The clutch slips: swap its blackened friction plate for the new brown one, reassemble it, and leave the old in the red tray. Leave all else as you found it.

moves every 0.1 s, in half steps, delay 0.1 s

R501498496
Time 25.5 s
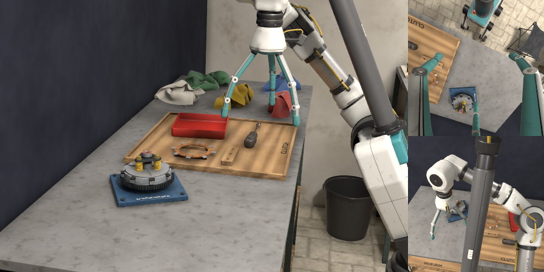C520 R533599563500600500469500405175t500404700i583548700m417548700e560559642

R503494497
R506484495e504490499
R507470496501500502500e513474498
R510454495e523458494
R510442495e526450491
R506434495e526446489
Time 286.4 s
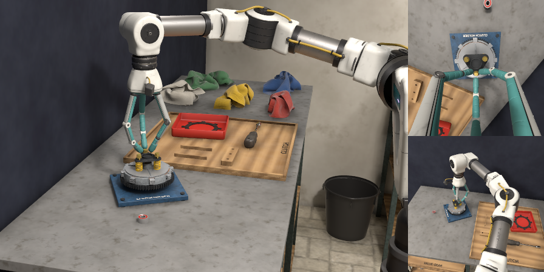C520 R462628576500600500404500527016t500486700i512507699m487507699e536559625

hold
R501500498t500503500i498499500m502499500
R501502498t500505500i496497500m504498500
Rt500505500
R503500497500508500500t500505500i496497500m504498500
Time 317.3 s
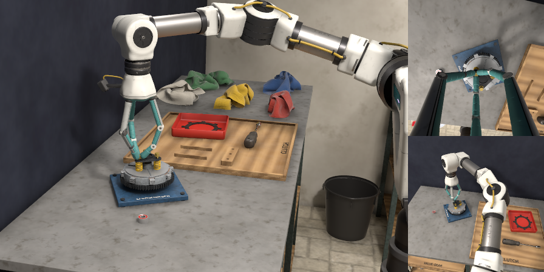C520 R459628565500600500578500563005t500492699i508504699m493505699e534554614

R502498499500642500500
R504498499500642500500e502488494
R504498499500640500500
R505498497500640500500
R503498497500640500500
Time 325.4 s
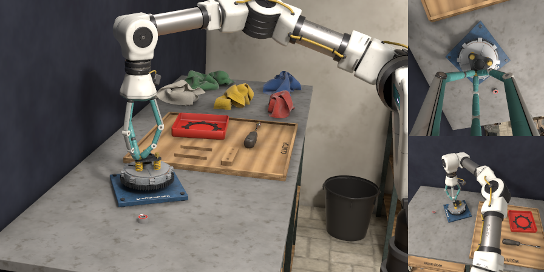C520 R459628565500600500537500407005t500491699i508504699m492504699e535548613

R503496497500640500500
R502498499500640500500
R502498499500636500500i485494494m515490493
R503496497500614500500
R503498497500588500500
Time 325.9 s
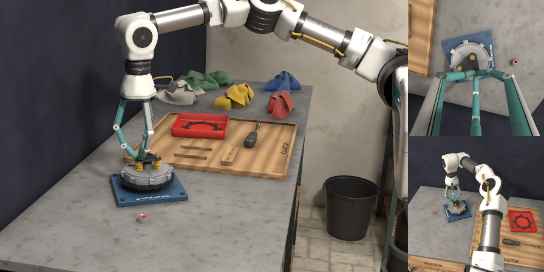C520 R459628565500600500442500419005t500491698i507505699m492504699e536545611

R502498499500568500500
R503496497500558500500e500490485
R503496497500552500500e508468471
R503496497500536500500e507468469
hold
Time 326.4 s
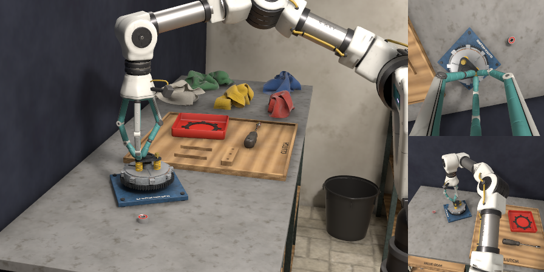C520 R459628565500600500412500452005t500492698i507505699m492504699e537540607

hold
R502498499
hold
Rt500507498i490495496m511493495
R502494499t500502499i497498499m503498499
R503490497500490500500t500499500i501500500m499500500
R503486497500450500500t500499500i501501500m499500500e494522515
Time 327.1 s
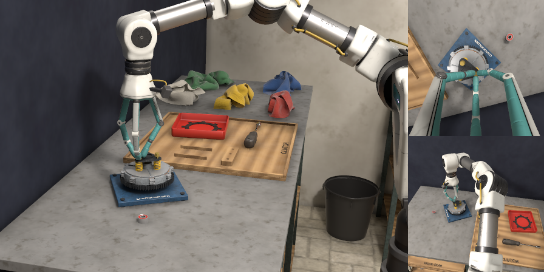C520 R459628565500600500412500452007t500491698i508505699m490505700e538538606

R502486499500406500500t500498500i501501500m499501500e487538523
R500492500500374500500t500497500i503502500m498502500e485546525
R500494500500364500500t500497501i503501500m497502500e489536518
R501496498502360501500t500497501i503501500
R503498497502360501500m499501500
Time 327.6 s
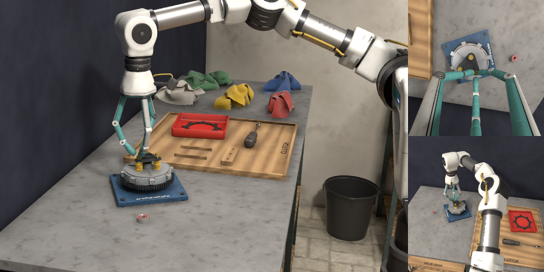C520 R459626565500600499467499406013t500487699i511507699m488506700e536544611

R503498497500360500500
R502498499500360500500
R502498499500360500500
R501498498500360500500
R501498496500360500500
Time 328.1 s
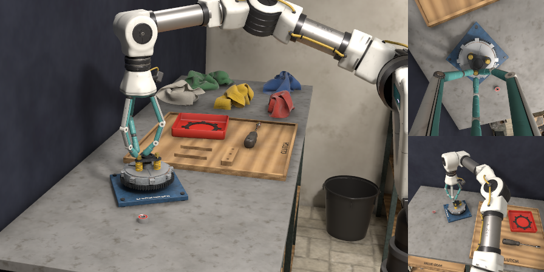C520 R459626565500600500565500424015t500486699i512507699m487507700e535548613

R503498497500360500500
R502498499499360502500
R503496497499360502500
R502498499500360500500e494516500
R501498498502360501500
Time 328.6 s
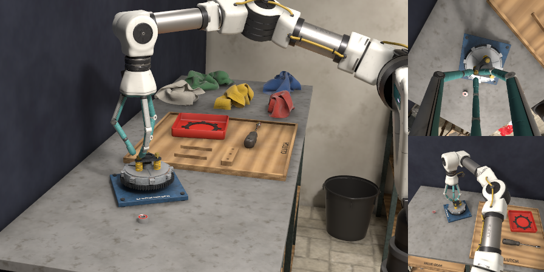C520 R459626565500600500596500528015t500486699i512507699m487507700e534552614

R501498496500360500500
R501496496500360500500
R502498499500360500500
R502498499500360500500e499512502
R503498497500360500500
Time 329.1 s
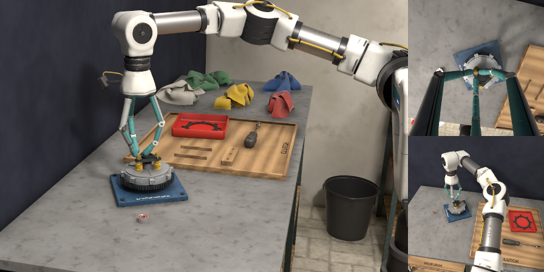C520 R459626565500600500535500594015t500486699i512507699m487507700e533555615

R503496497500360500500
R503498497500360500500
R501500498500360500500
R502506499500360500500
R503508497500370500500
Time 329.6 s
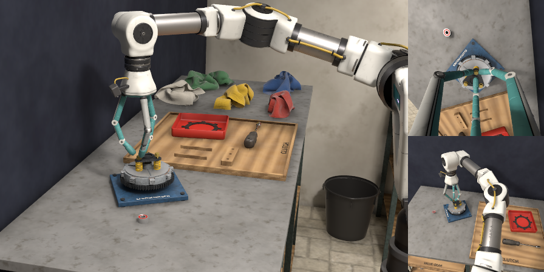C520 R459626565500600500437500577015t500486699i512507699m487507700e533557615

R503508497500410500500
R501502498500454500500
R502500499
hold
hold
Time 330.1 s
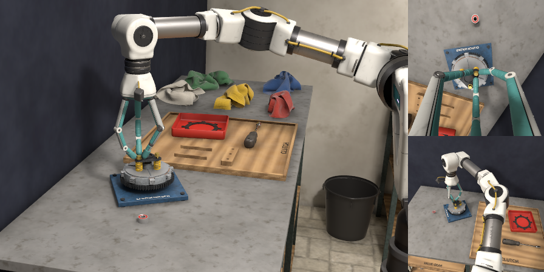C520 R459628565500600500407500537015t500486699i512507699m487507700e533558616

R501500498t500503500i498498500m503498500
Rt500504500i496497500m505497500
Rt500505500
R503500497500508500500t500505500i496498500m505497500
R503500497500546500500t500502499i497498499m504498498e501494496
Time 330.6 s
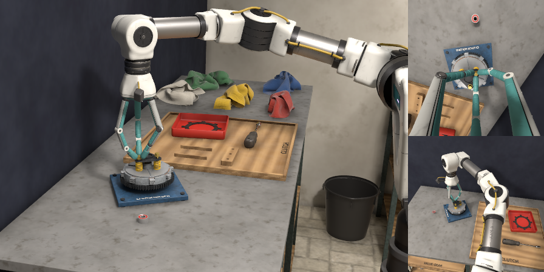C520 R459628565500600500408500538008t500490700i509505700m491505700e533559616

R503500497500590500500t500506497i491495496m510494495
R501498496500624500500t500510495i485491493m516491492
R503498497500636500500t500511496i484492493
R501498496500640500500m514490493
R502500499502640501500t500507497i486495494m512490494
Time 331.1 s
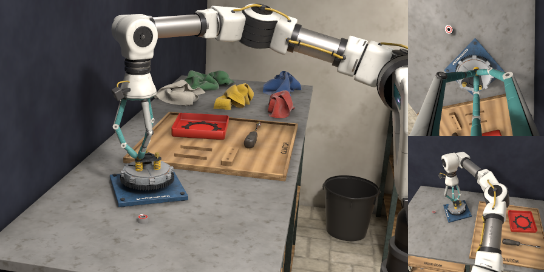C520 R459628565500600500465500594000t500495697i506503698m495504698e533556615

R503504497502640501500t500504499i491496497m509493497
R503504497500640500500t500505498i490495496m510493496
R503504497500640500500t500506498i488495495m512492495e500490494
R501504498500640500500t500507498i487494495
R501504496500640500500
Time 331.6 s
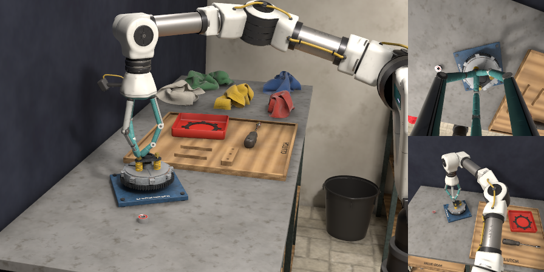C520 R459628565500600500563500577000t500495697i506502698m496503698e534553614

R501504496500640500500
R502504499500640500500
R502504499501640498500
R502504499501640498500
R502504499500640500500
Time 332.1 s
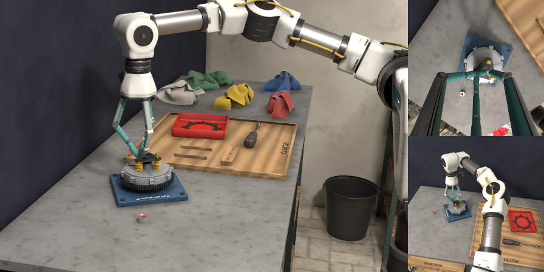C520 R459628565500600500597500475000t500495697i506502698m495503698e534551614

R502504499500640500500e502488494
R502504499500640500500
R502504499501640498500
R502504499501640498500
R502504499501640498500
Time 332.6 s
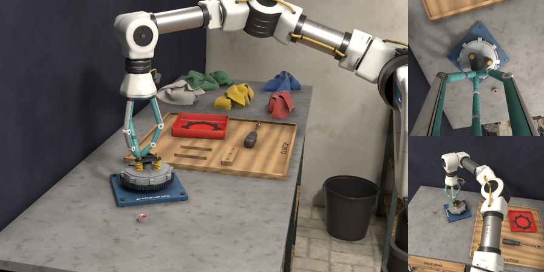C520 R459628565500600500537500407000t500495697i506502698m495503698e535548612

R502504499500640500500
R502504499500642500500e503484488
R502504499500636500500
R502504499501614498500
R503504497501586498500
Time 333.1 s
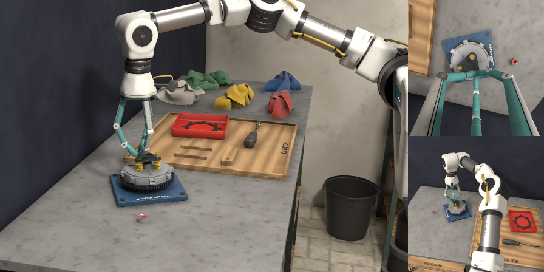C520 R459628565500600500442500419000t500495697i506502698m495503698e536544610

R505502497500566500500
R505504497500558500500
R505504497500552500500e507474477
R503504497500536500500
R503502497
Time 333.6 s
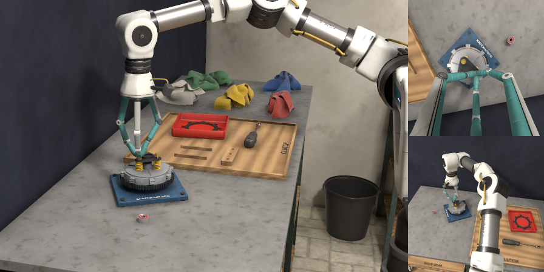C520 R459628565500600500413500451000t500495697i506503698m495503698e537540607

hold
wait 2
R503500497t500505498i490495496m510494496
R503496497501492498500t500499500i497499499m503498499
R503492497501452498500t500493502i505503501m495503501e493522510
R505490497500406500500t500491502i507505501m492504501e487536523
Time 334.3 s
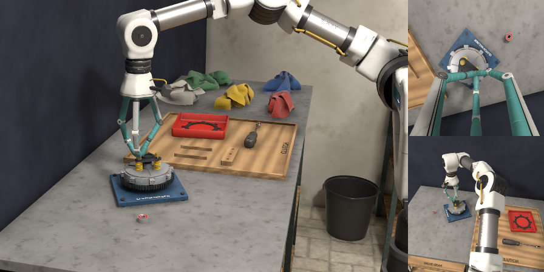C520 R459627565500600500415500447002t500492698i507503698m494504698e537539607

R502492499500372500500i506504501e488540526
R502494501500360500500i503502501e490536520
R501498498500358500500
R501498496500356500500
R502496499500356500500
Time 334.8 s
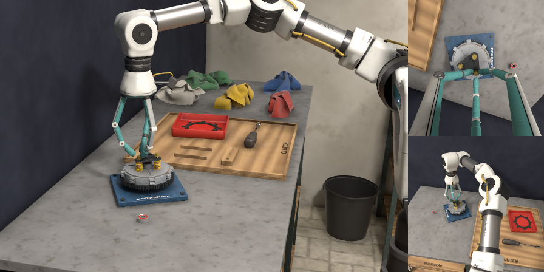C520 R459627565500600499488500401016t500486699i513507700m487507699e536546611

R502496499500356500500
R502498499502356501500
R501498496499356502500
R503498497499356502500
R503498497500356500500e497518503
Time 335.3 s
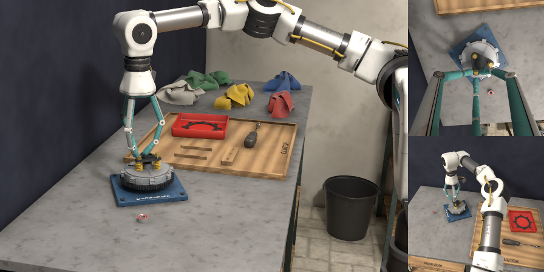C520 R459626565500600500581500442016t500486699i513507700m487507699e535550613

R501498498500356500500
R501498498502356501500
R502498499500358500500
R502498499500358500500
R503498497500356500500e496516501
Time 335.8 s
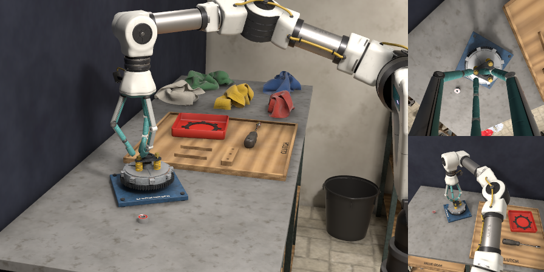C520 R459626565500600500590500543016t500486699i513507700m487507699e534553614

R501498496500356500500
R503498497500356500500
R502500499500356500500
R501500498499356502500
R502498499500356500500e498512501
